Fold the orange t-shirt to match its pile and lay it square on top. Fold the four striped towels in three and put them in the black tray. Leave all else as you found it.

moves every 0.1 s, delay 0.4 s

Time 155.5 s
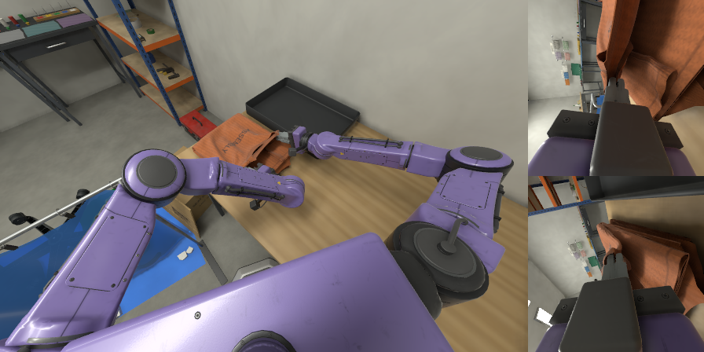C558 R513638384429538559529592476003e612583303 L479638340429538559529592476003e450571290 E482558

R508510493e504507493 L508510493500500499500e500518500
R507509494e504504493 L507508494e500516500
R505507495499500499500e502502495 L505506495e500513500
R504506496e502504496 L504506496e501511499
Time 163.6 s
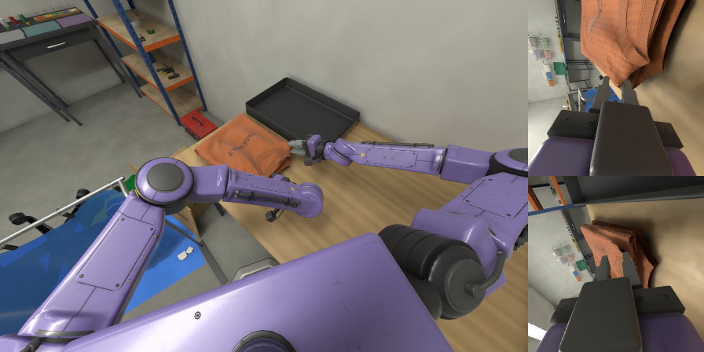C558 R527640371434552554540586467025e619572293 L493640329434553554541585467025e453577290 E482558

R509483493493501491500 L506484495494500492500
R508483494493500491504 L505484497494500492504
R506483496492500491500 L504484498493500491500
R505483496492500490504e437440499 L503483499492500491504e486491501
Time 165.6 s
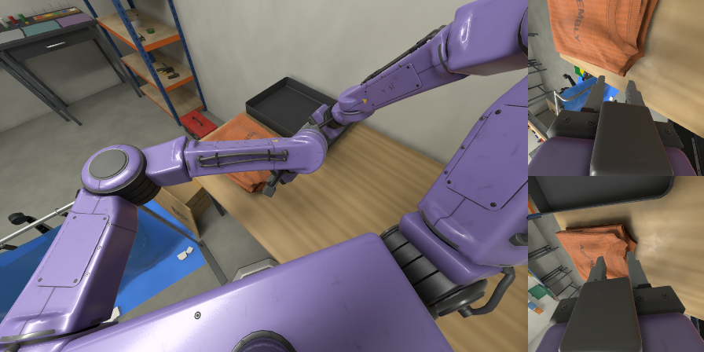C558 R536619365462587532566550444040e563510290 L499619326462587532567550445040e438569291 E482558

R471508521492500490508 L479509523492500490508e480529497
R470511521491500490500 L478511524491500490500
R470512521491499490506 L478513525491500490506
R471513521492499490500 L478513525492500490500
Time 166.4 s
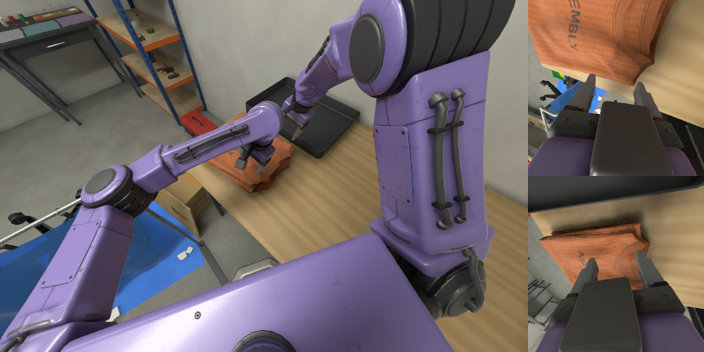C558 R519624377480597516575525439071e534520300 L487625339480597515575525438071e427583289 E482558

R479523517494500492500 L482523520494500492500e503515497
R486525511496500494500 L488525513496500494500
R492526505499500498503 L494525506498500497503
R497523502 L498522502
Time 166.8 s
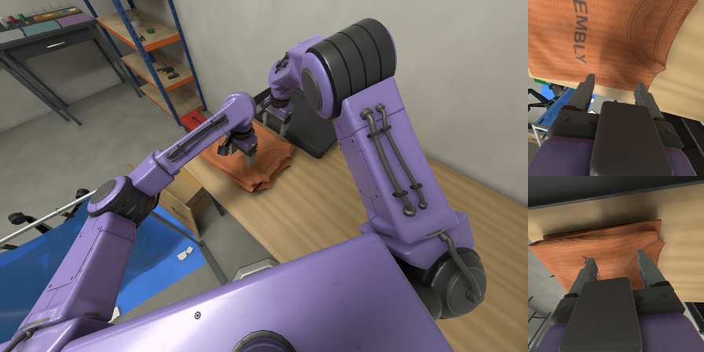C558 R506632386495600504577507437074e524538311 L477632350495600503577506436074e425592287 E482558

R500518501 L500517500
R500510501 L500510500
R500504500500500500500
R499500500500500500497 L499500500501500500497
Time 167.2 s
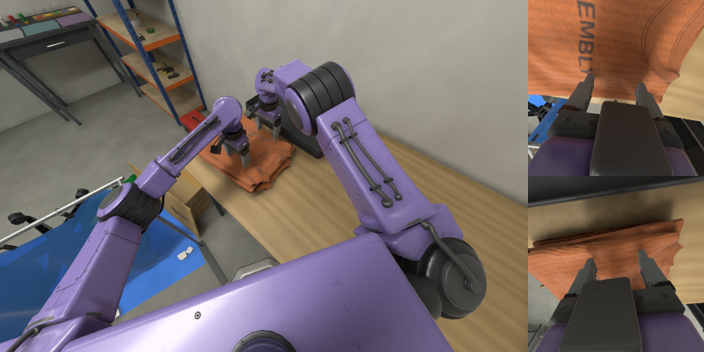C558 R503640389500600500578500437077e522548315 L474640354500600499577499436077e426595286 E482558

R500499500500500500496 L500499499501500500496
L500500499500500500510
R500500500500500500503 L501500500500500500503
hold
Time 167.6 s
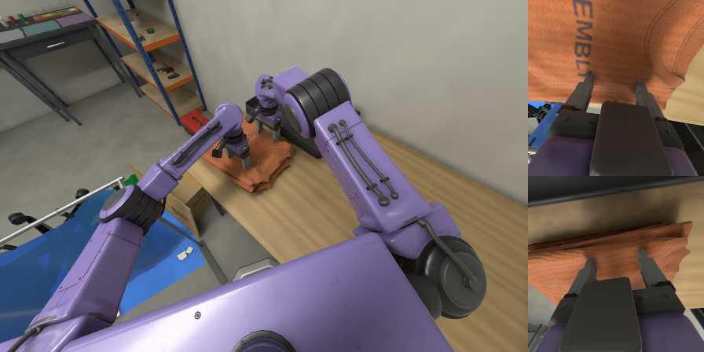C558 R502644389500600500578500437077e521551316 L474644354500600499577499436077e426597286 E482558

hold
hold
hold
hold
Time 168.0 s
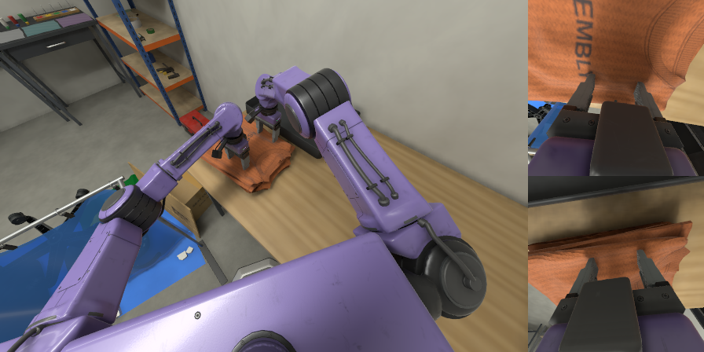C558 R502644389500600500578500437073e521551316 L474644354500600500577500436073e425597286 E482558

hold
R500501500 L500501500
R500502500 L499502500
R500503500 L500503499
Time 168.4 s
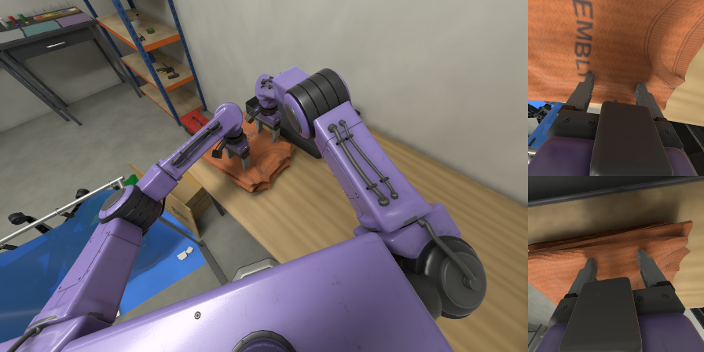C558 R502644389500600500578500437076e522551316 L474644354500600500577500436076e425597286 E482558

R500503500 L500503500
R500503499 L500503500
R500503499 L500504500
R500504500
R500504500 L500503500
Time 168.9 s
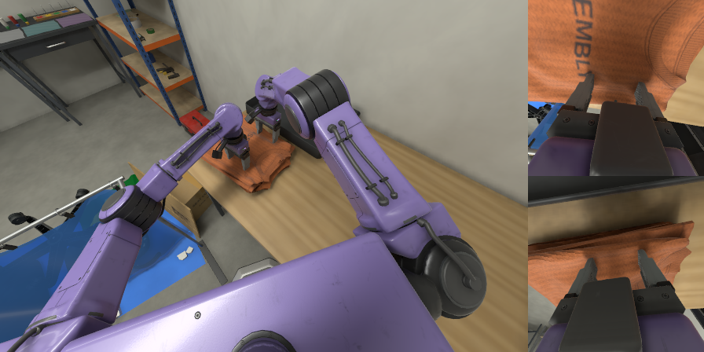C558 R502645389500600500578500437076e522552317 L474644354500600500577500436076e425597286 E482558

R501503500 L500502500
R501503500 L500502500
R500503500
R500503500 L500502499
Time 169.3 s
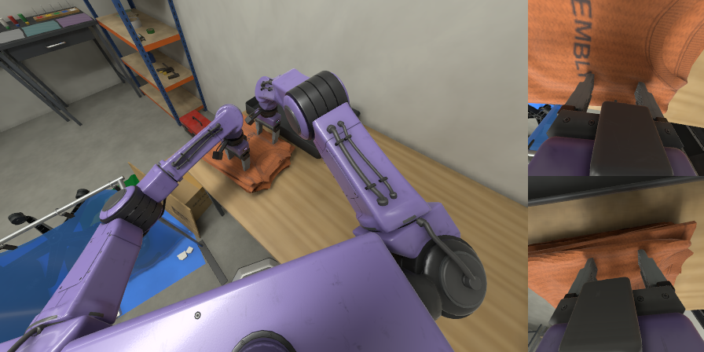C558 R502646389500600500578500437076e521553317 L474645354500600500577500436076e425598286 E482558

R500502500
L500502500
hold
hold
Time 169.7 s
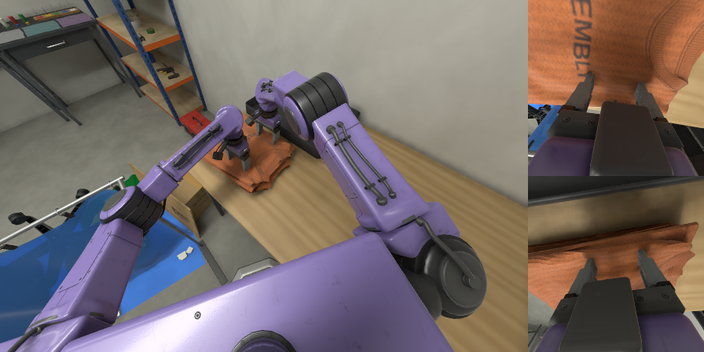C558 R502647389500600500578500437076e521553317 L474646354500600500577500436076e425598286 E482558

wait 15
R500493500 L500493500
R500484500500500500493 L500484500499500500494
R500473500 L500473500
R500466499500499500497 L500466500500500500492e499484505
R500464499501494500500 L499465499501501500500e497485504
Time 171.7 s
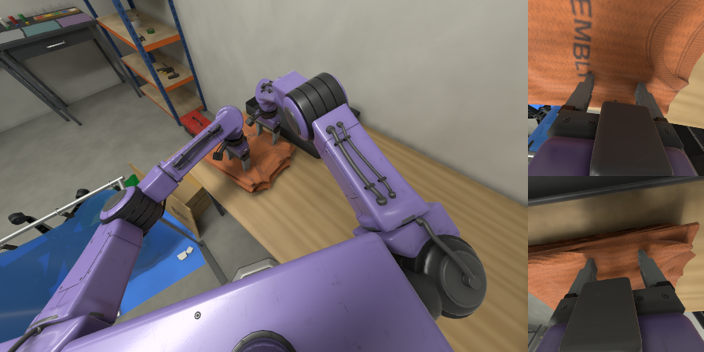C558 R502647389500600500578500437076e521553317 L474646354500600500577500436076e425598286 E482558

R500467497501488500500 L498468498501503501500e496487502
R500472494501482499500 L494472496501505501500e492488501
R500475491501480499500 L491475493500506501500e489491499
R500477487502479499500 L487478491500506501500e483490497
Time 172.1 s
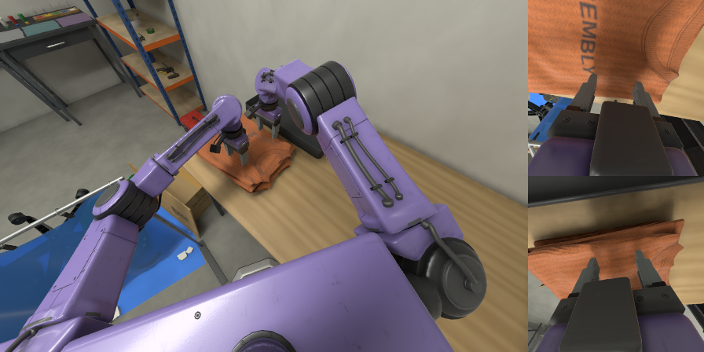C558 R502635389499600501579501439067e522546315 L474634354500600500577500436066e424592287 E482558

R500478483502479500496e507473485 L484479488501506501496e480491496
R501479480501479500500e511472485 L482481486501506501500e477492494
R501481479501479500494e515472486 L481482485501506501500e476493493
R500483478501479499500e512474484 L480484484500506501500e476493492
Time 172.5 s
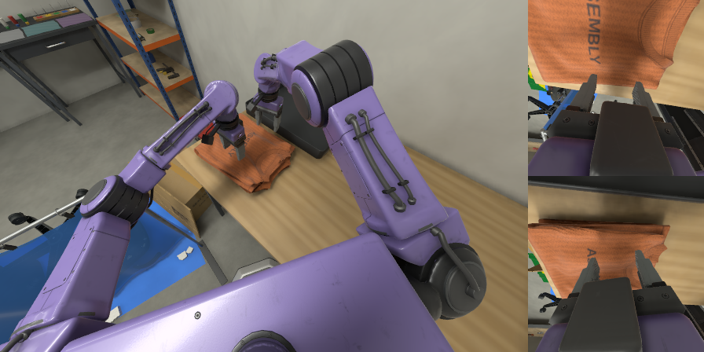C558 R502627387500600502590501457067e522540311 L471626352499600501573501432066e422589287 E482558

R500484477501479499500 L479485484500505501497e476495490
R499485476502479499500 L478486483500505501500
R499486476502480500496 L479487483501506501500
R498487476501480500500 L480488484501506501500
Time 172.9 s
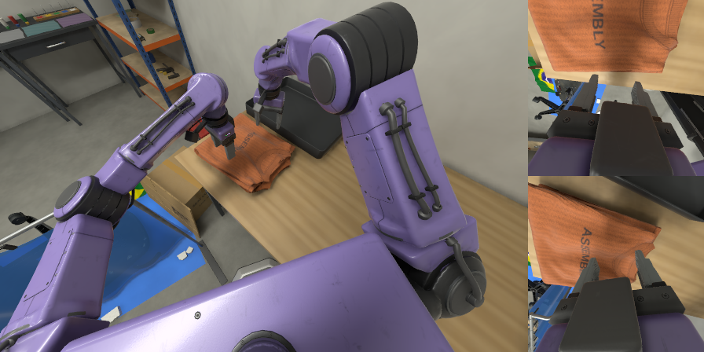C558 R503619380499600505599502483065e526530306 L465619347498600503567504426062e413586285 E482558

R498488477501479500500 L482489485501506501496
R498490480501479499500 L484490486500506501500
R497490481501479499497 L486490487500506501500e482487489
R497490483502480498500 L488491488501505502500
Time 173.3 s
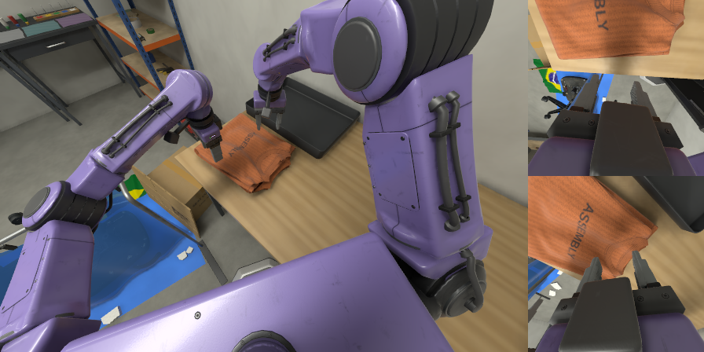C558 R503614371498600507599501510057e530521298 L457613341497600504562505421059e404584281 E482558

R497490484504480497500 L489491489503504502497
R496491485505480497500 L490491489504503502500
R496491485505480496497 L491490490504503502500
R495491486505480496500 L491491490504503502500
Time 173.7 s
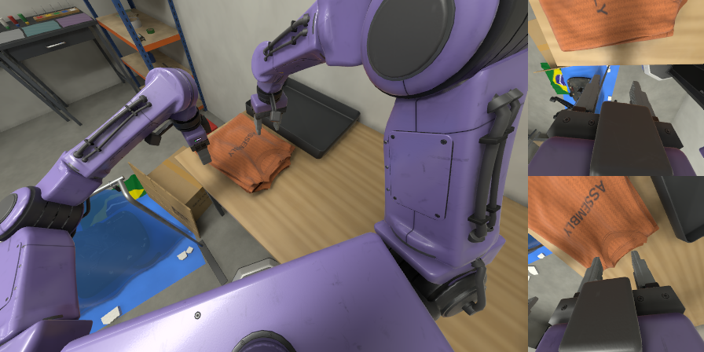C558 R501610363497600508593500537054e533515292 L451610336496600505555507417055e397581277 E482558

R495492486505480496500 L491491491504504502497
R495492486505480496500 L492492491505504502500
R495492485505481496500 L492491491505504503500
R496492485506481496500 L492492491504503503500e491501491
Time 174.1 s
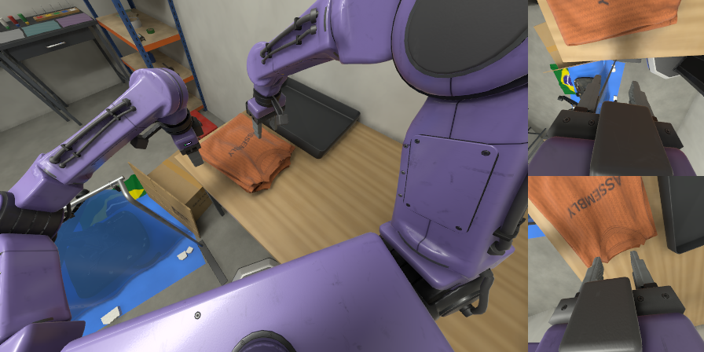C558 R500606357499599515578492562051e536510285 L447606331494599512551513415052e391578272 E482558

R496492486506480496496 L492492491504503503500
R495492486505480496500 L493493491504504502500
R495493487505480496500 L494493491505504502496
R494494486505480496500e516495493 L494493492505504502500
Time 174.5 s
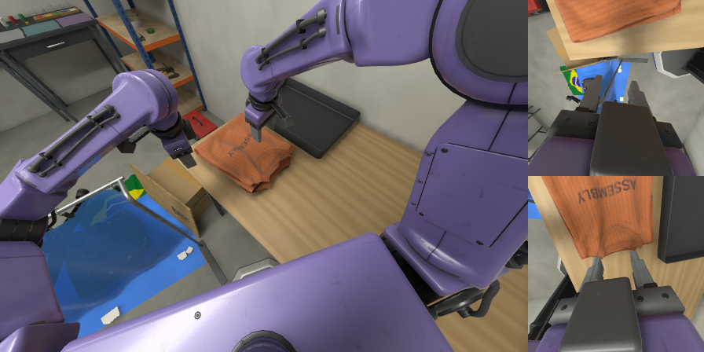C558 R498603352499598521562484577051e537508280 L444603328491598518546520414049e387577269 E482558

R494495486505480496497e525496501 L494494492504503502496
R494494487505480496500e530498507 L494495492504503502500
R494495488505481496500e529499508 L495495492504503502500e492497490
R494495488506481496500e526500507 L496495493504504503500
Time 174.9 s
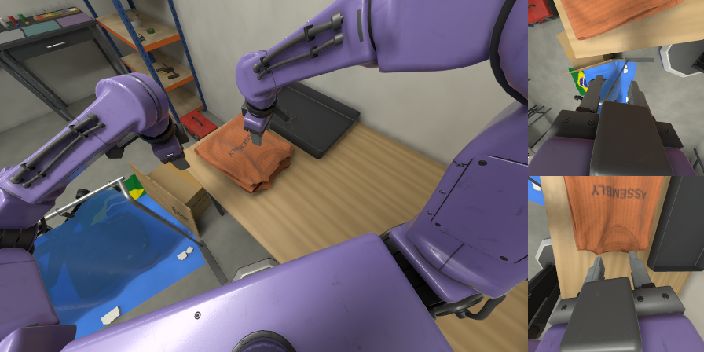C558 R496600346498596528535474590047e542505274 L441600324490596525541527413045e384578265 E482558

R493496488506480496500e522500506 L496495493504504503497
R492496488505480496500e519501505 L496496493504504502500
R493497488505480496497e515501504 L497497493505503502500
R493499489504482497500e513501504 L498499494504503502500
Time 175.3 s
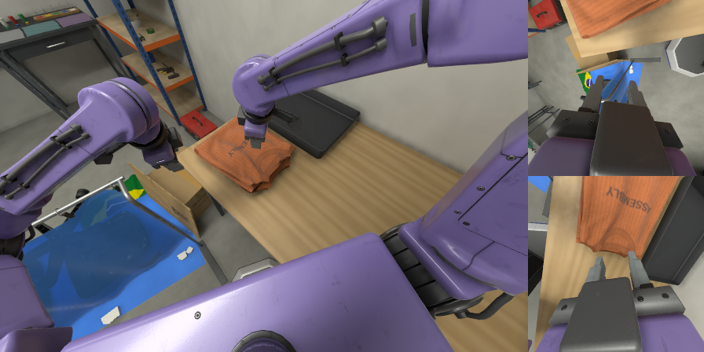C558 R494598341495594534510467594044e552504276 L439598321488594530536533413044e381577261 E482558

R494499491504484497500e512502506 L498499495504503502500
R495500493503488498500e511503508 L499499496
R496500495503491498500e509503507 L499500497502501501500
hold
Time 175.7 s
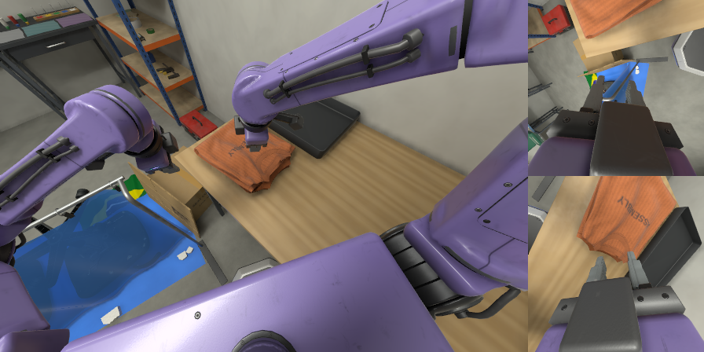C558 R491597337490592539484460590041e558504278 L438597319487592537531539413041e379578258 E482558

hold
hold
hold
L501500500e497484496
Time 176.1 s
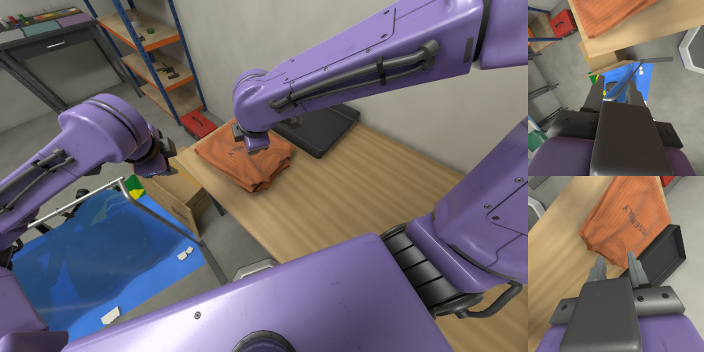C558 R489597335487591541472457586041e562505280 L437597318486591540529542414041e378579257 E482558

Re499499500 L501500500500501500500e494470490
Le493460486
Le495460485
Le498459485
Le500460485
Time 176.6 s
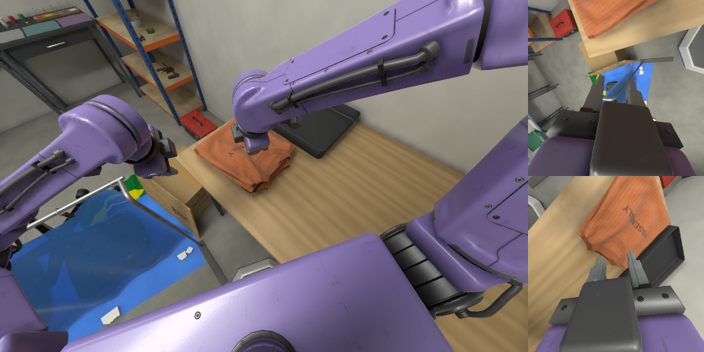C558 R489597335487590541472457586041e562505280 L438597318486591539529542414041e378578257 E482558

Le503461486
Le506461486
Le508461485
Le511460484
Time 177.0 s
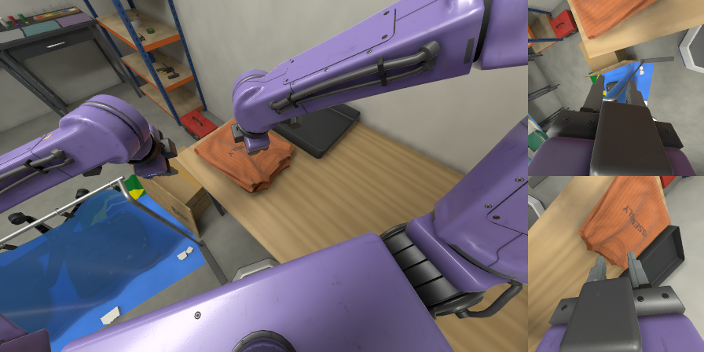C558 R489597335487591541472457586041e562505280 L438597318486591540528542414041e376559250 E482558

Le514460484
Le518459484
Le522459484
Le526459484
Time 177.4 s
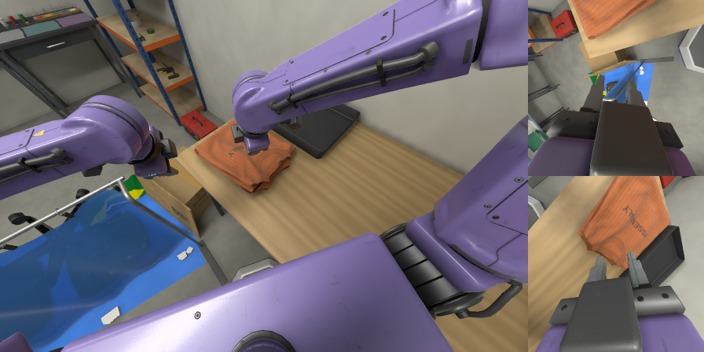C558 R489597335487591540472458586041e562505280 L438597318486591540528542414041e379544245 E482558

Le530460484
Le534461484
Le539462484
Le543465484
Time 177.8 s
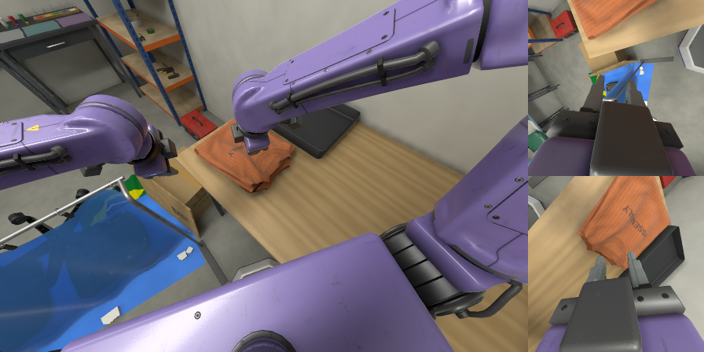C558 R489597335487591540472458586041e562505280 L438597318487591540528542414041e384533240 E482558

Le543470486
Le530481491
hold
hold
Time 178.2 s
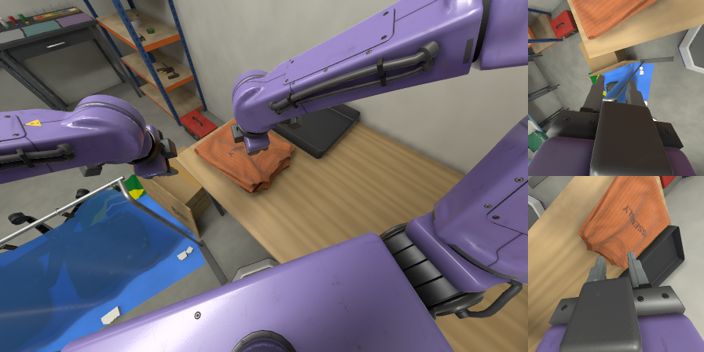C558 R489597335487591540472458586041e562505280 L438597318487591540528542414041e396518234 E482558

hold
B500500499
B500500493
B500500483
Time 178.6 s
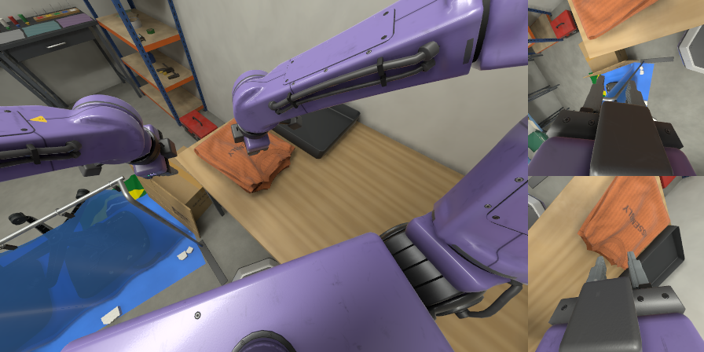C558 R489597335487590541472457586041e561505280 L437597318486591540528542414041e408510230 E482558

B500500472
R502500501 L501500501 B500500464
B500500456
B500500448
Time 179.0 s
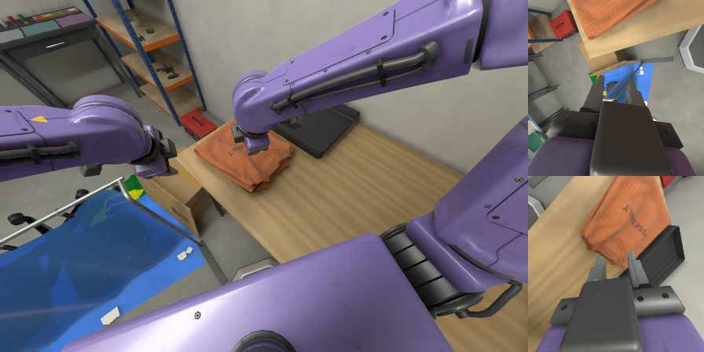C558 R489597335487591541472457586041e562505279 L438597318487591540528542414041e408510231 E482558

L501499500 B500500441
B500500435
B500500430
R501500500 L501500500 B500500425
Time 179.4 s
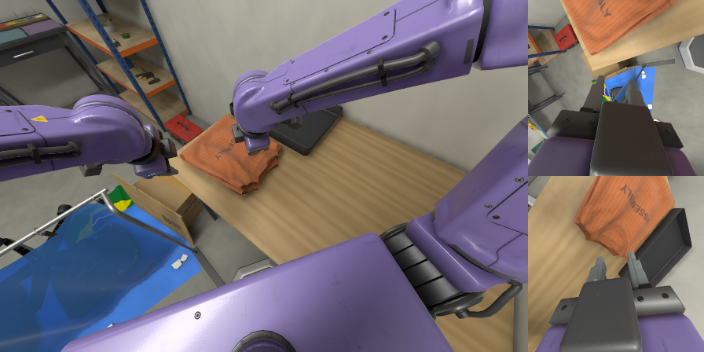C558 R490597335487591540472458586041e563505279 L438597318487591540528542414041e408510233 E482558

B500500421
L501500500 B500500419
B500500418
B500500418
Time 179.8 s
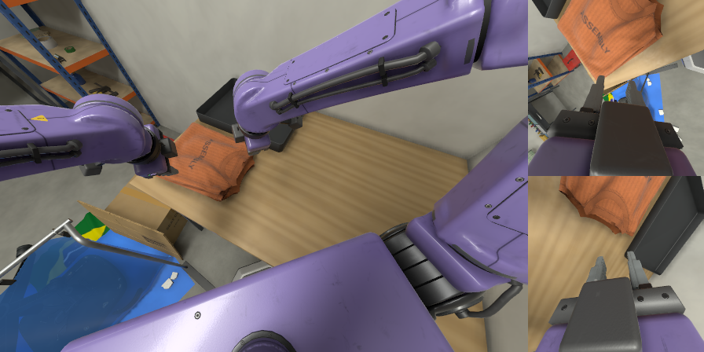C558 R490597335487591540472458586041e564505278 L438597318487591540528542414041e408510233 E482558

B500500419
B500500422
B500500425
B500500429
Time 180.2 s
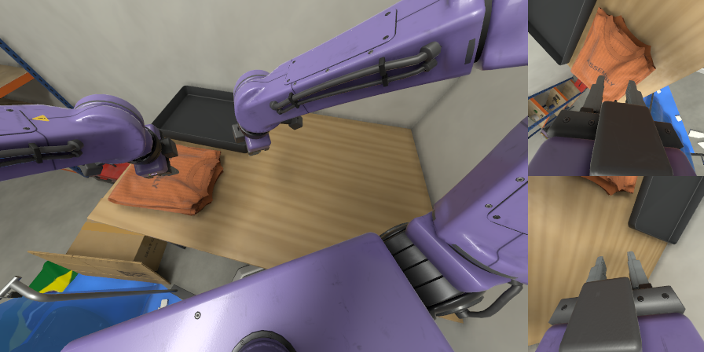C558 R490597335487591540472458586041e562505280 L438597318487591540528542414041e408510231 E482558

B500500434
B500500441
B500500448
B500500455
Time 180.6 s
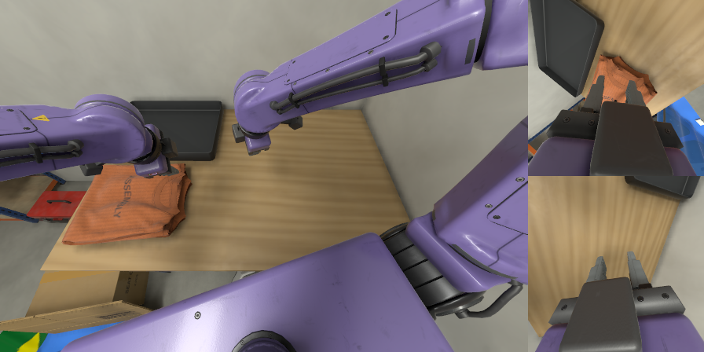C558 R490597335487591540472458586041e563505278 L438597318487591540528542414041e408510233 E482558

R499499499 L499500499 B500500463
B500500473
B500500482
R498500500 L498500499 B500500491
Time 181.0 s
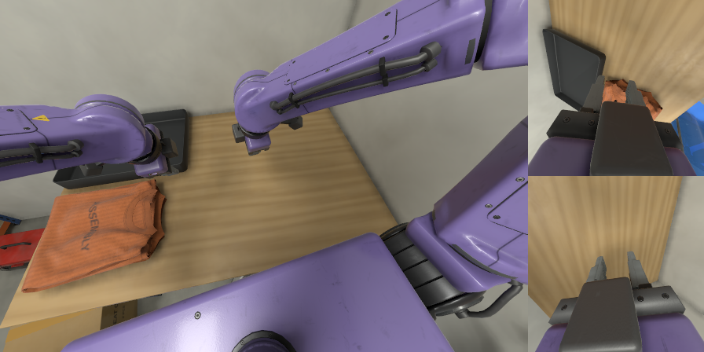C558 R490597335487591540472457586041e563505279 L438597318486591540528542414041e408510232 E482558

B495500498
L499500500 B483500501
B468500501
B456500501
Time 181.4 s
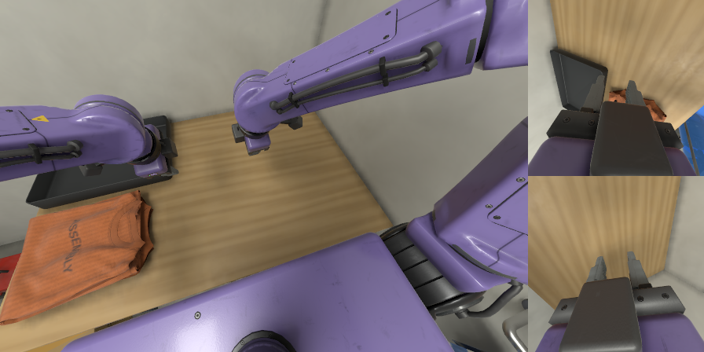C558 R490597335487591540472457586041e562505280 L438597318486591540528542414041e408510231 E482558

B447500501
B441500501
B441500501
B446500501
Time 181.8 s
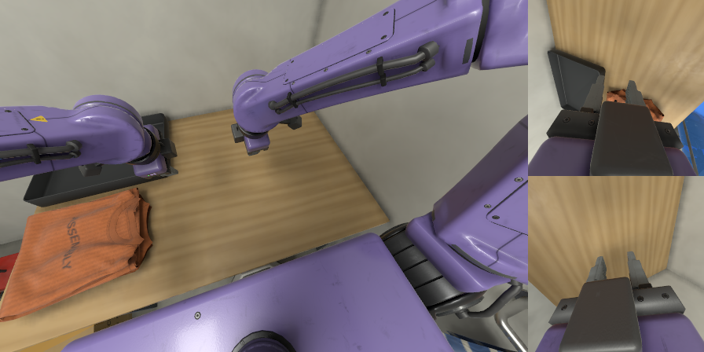C558 R490597334487591540472458586041e563505276 L438597317487591539528541413041e409510226 E482558

B455500500
B466500500
B480500500
hold
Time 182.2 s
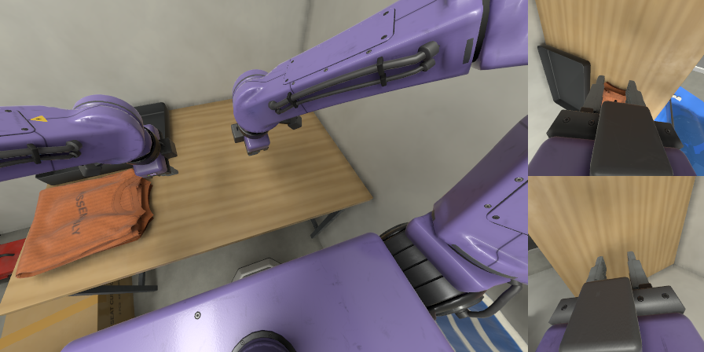C558 R489597335487590541472457586041e562505278 L437596318487591540528542414041e408510228 E482558

hold
hold
hold
hold
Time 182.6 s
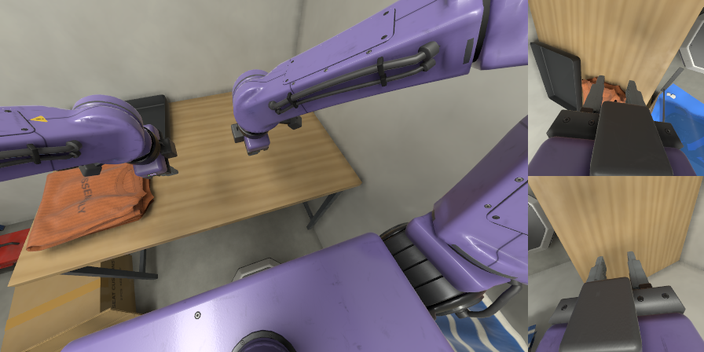C558 R489596335487590541472457586041e561505281 L437596318486591540528542414041e407510232 E482558

hold
hold
hold
hold
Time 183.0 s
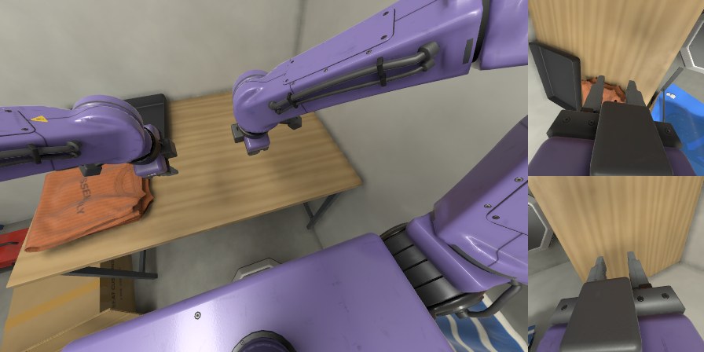C558 R489597335487591540472458586041e562505279 L438597318487591539528542414041e408510230 E482558

B499500497
B496500490
B493500482
B490500474
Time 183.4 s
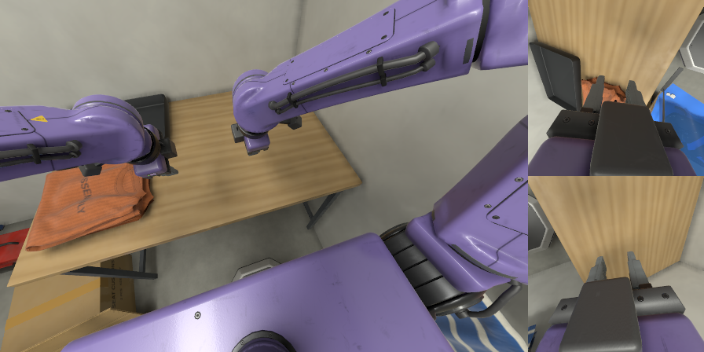C558 R489597335487591540472457586041e562505280 L438597318487591540528542414041e408510230 E482558

B487500467
B484501460
R501499499 L501499500 B482501454
B480501448
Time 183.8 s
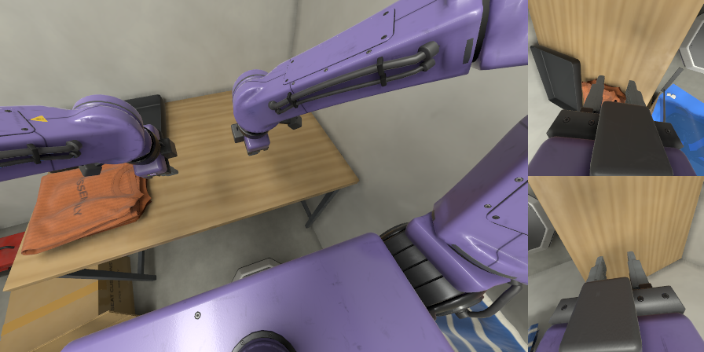C558 R489597335487591540472458586041e563505279 L438597318487591540528542414041e408510231 E482558

B477501443
R501500500 L501500500 B475501437
B473502432
B472502427
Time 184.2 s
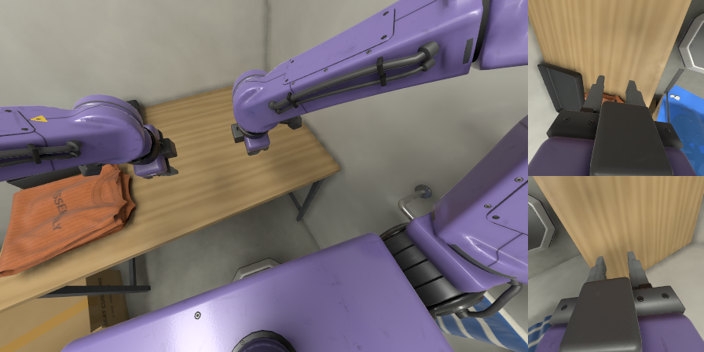C558 R489597335487591540472458586041e563505277 L438597318487591540528542414041e408510231 E482558

B470502424
B469502422
R500500499 L500500499 B468503419
B467503417
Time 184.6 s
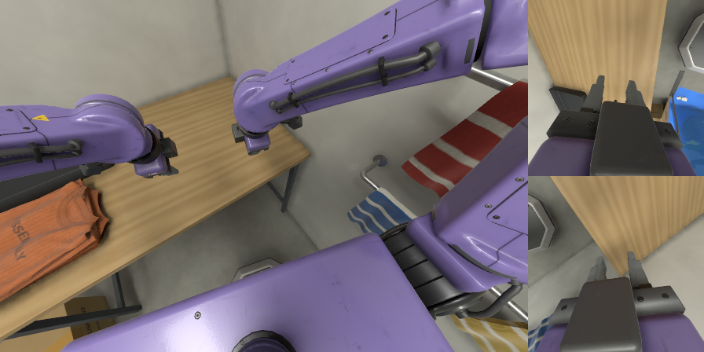C558 R490597335487591540472458586041e564505277 L438597318487591540528542414041e409510232 E482558

B467503417
B467503418
B467503418
B467503419
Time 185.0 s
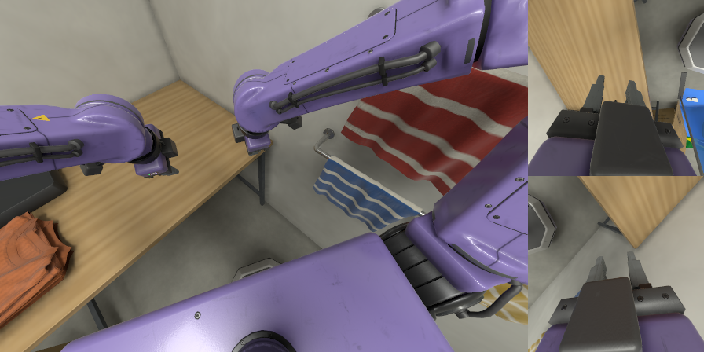C558 R490597335487591540472458586041e564505276 L438597318487591540528542414041e409510232 E482558

B468503421
B469503423
B471502427
B472502431
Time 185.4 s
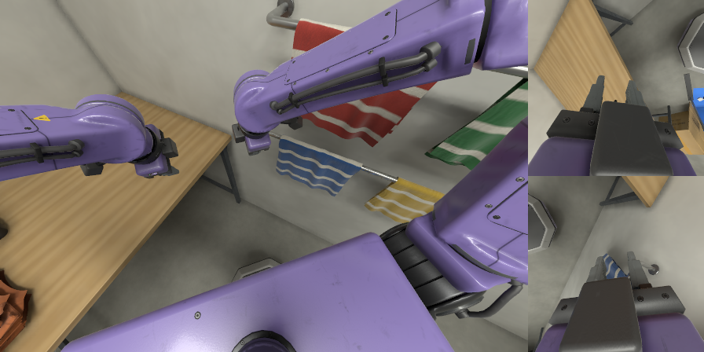C558 R490597335487591540472458586041e564505276 L438597318486591540528542414041e409510232 E482558

B474502434
B476502438
B478502444
L499500500 B480502451
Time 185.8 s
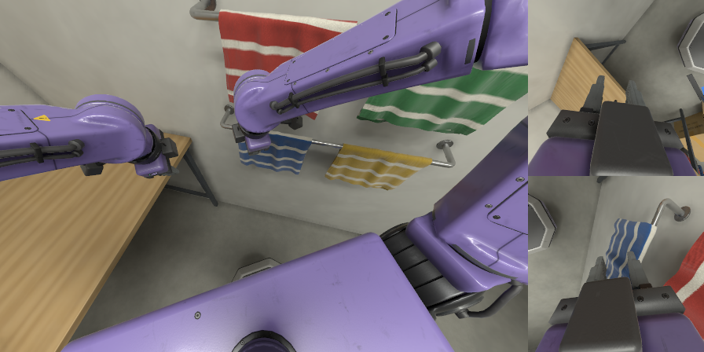C558 R490597335487590540472457586041e561505280 L438597318486591540528542414041e408510231 E482558

R499500500 B483502457
B486501464
R498500500 B489501470
B491501476
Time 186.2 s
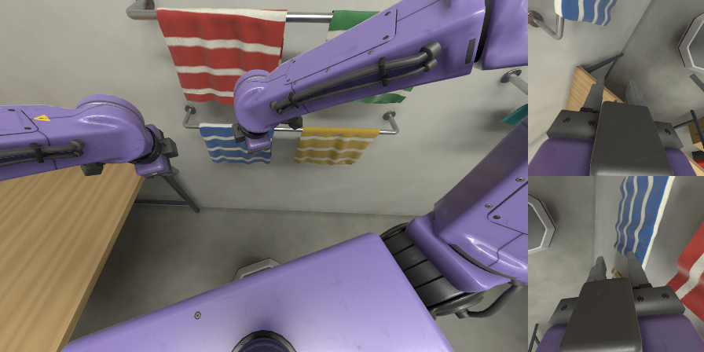C558 R490597335487590541472457586041e563505278 L438597318486591540528542414041e408510232 E482558

L499500500 B494501483
R499500500 B497501491
hold
hold
